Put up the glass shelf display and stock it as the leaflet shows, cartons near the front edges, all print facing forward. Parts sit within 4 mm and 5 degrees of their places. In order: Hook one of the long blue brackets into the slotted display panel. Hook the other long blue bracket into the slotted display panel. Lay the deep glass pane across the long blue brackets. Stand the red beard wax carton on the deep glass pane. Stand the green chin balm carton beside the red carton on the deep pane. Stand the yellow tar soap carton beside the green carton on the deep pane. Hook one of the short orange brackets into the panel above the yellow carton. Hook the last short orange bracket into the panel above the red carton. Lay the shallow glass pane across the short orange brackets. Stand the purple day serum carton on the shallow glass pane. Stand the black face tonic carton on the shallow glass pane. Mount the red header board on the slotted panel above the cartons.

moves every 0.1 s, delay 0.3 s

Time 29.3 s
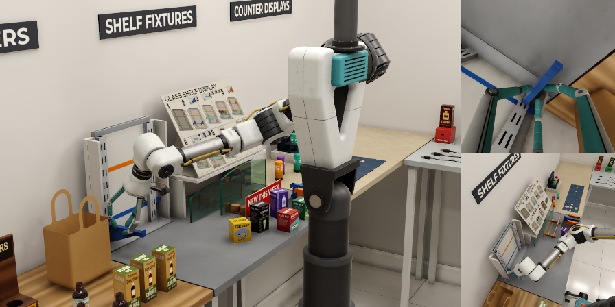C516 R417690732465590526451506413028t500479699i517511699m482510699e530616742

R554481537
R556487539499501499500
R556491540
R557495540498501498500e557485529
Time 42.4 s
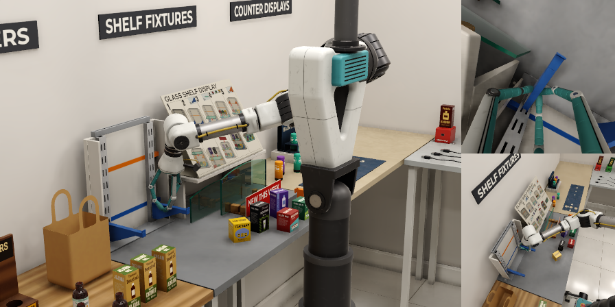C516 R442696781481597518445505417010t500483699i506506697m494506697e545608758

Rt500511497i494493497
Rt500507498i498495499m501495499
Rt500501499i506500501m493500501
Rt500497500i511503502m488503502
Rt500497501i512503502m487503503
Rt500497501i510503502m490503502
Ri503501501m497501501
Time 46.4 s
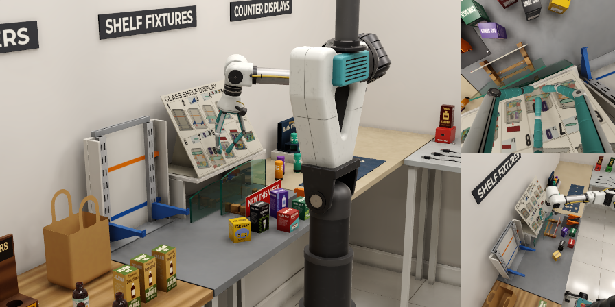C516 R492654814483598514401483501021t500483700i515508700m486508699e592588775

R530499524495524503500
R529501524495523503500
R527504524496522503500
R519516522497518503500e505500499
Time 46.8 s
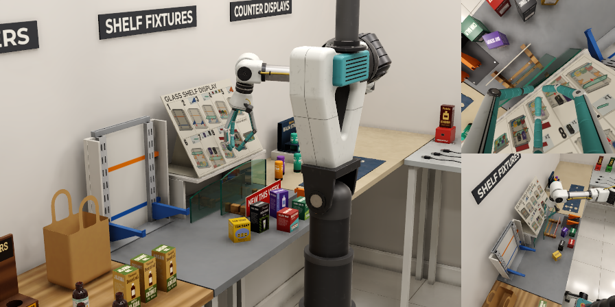C516 R502655823483598512406481529021t500483700i515508700m486508699e598587774

R509528518498514502500
R500532512
R496528507
R496516503
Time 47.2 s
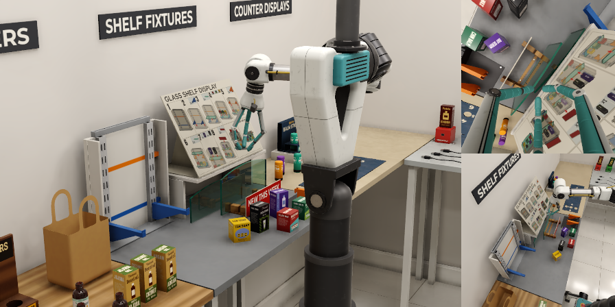C516 R509659831483598511416479550021t500483700i515508700m486508699e600586774

hold
hold
hold
hold
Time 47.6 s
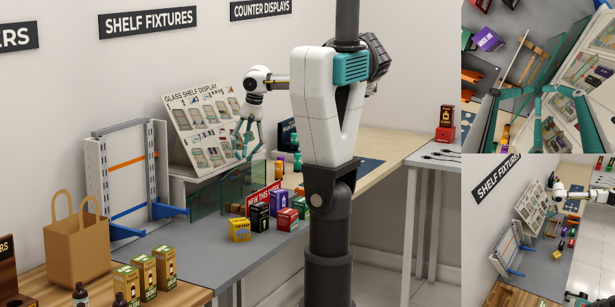C516 R508667833483598511417480552021t500483700i515508700m486508699e597589773

R499505498
R499512498499501501500
R498522497
R499529498
R499533498
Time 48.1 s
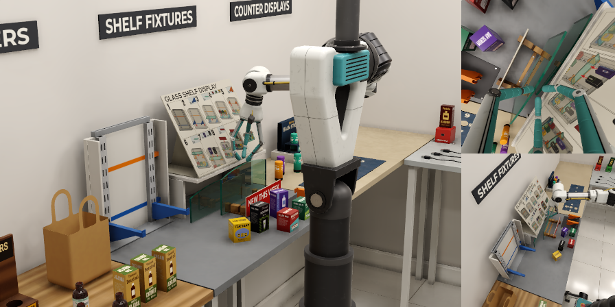C516 R508669833483598511417479553021t500483700i515508700m486508699e597590773

R500535498
R500535498
R501534498
R500530498
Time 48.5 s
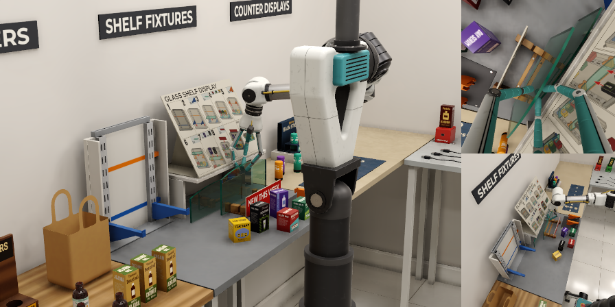C516 R507679833482598510418479553021t500483700i515508700m486508699e595594772

R501522498t500503500i497499500m502499500
R501513498t500505500i495497500m504498500
Rt500505500
Rt500505500i495497500m504498500
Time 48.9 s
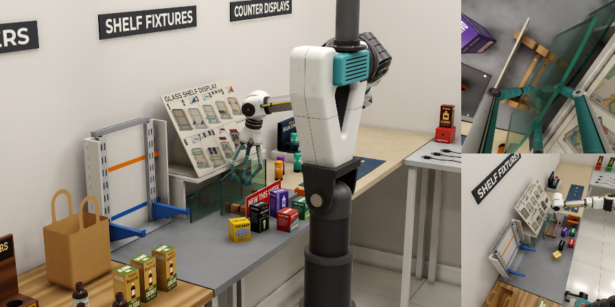C516 R507690833482598510418479553020t500483700i514508700m486508699e593599770

R500499498t500499500i495497500m504498500
Ri495497500m504497500
Ri495496500m504497500
Ri495497500m504497500
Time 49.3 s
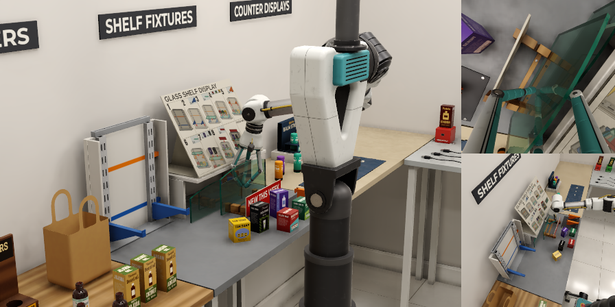C516 R507692832482598511418479553010t500488700i509506700m491506700e592600770

Rt500501500m504497500
Rt500507497i491494495m508495496
Rt500520492i476486486m523487487
R501494498t500531486i462478476m537479477
R502485498t500533485i460477473m539478475
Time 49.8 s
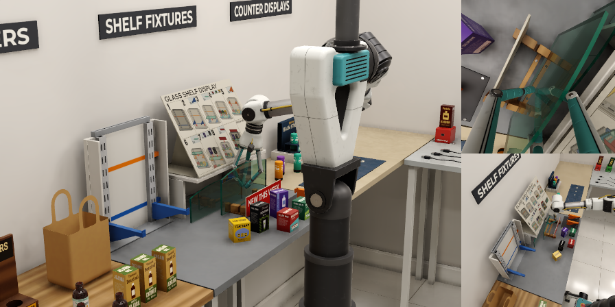C516 R507692832482598511418479553004t500486699i504502700m494503700e592600770

R504470496
R506452494e518478506
R506441486502500502500
R504435475503500504500
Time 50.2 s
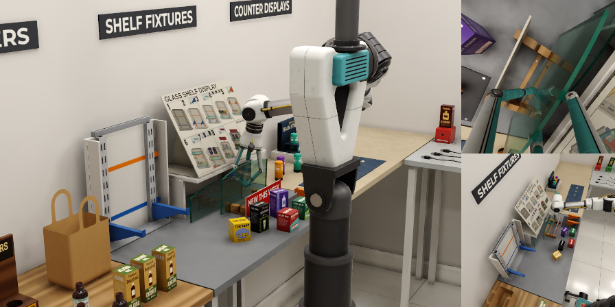C516 R508689832482598511418479553000t500489698i503502699m496502699e594598770

R499443462505499507500
R493456449507499511500
R487472439508499514500
R483483433509499516500
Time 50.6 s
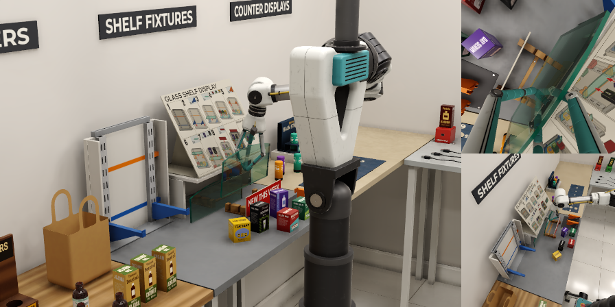C516 R509671826478597514419474552000t500489698i503502699m496502699e605589772

R480491430509499516500
R479495429509499516500
R477498429509498516500
R475500431509498516500
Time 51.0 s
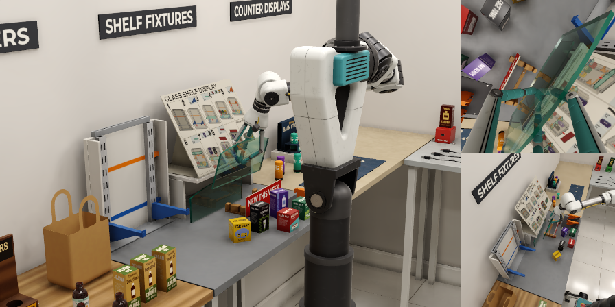C516 R503664807463590524424456548000t500489698i503502699m496502699e618585769

R473501432509498516500
R472502433509499516500e496538487
R470504434509499515500e491547484
R468506436509499515500e486554479
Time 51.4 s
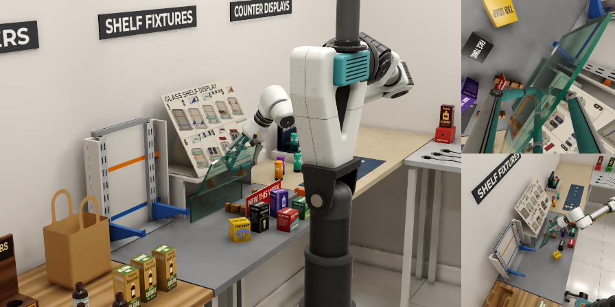C516 R494664785448579532433439542000t500489698i502502699m496502699e621591766

R467507437508499515500e482559473
R466508438508499514500e480560468
R465509440509499514500e477560463
R461511443509499514500e474557460
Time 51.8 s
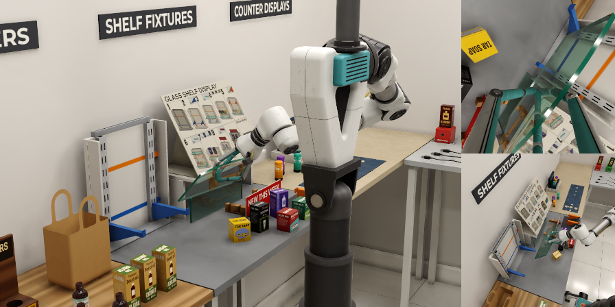C516 R483666764435566539444424534000t500489698i502502699m496501699e616609759

R458512452509499514500e472550461
R455513466508499513500e470541466
R455513482507499511500e470530474
R455513497506499510500e471521482
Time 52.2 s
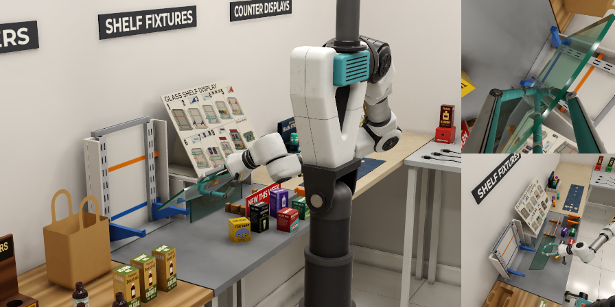C516 R470670746426551544457414527000t500489698i502502699m495501699e607630746

R457512509505499508500e471514489
R458511517505499507500e471509493
R464510518504499506500e474506496
R470507516
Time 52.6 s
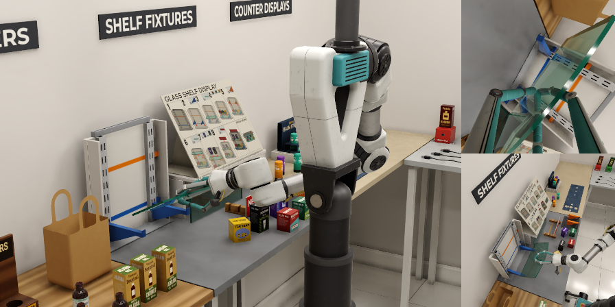C516 R454674744420538547468407520000t500489698i502501699m495501698e596639738

R480504510502500503500
R489500505
hold
hold
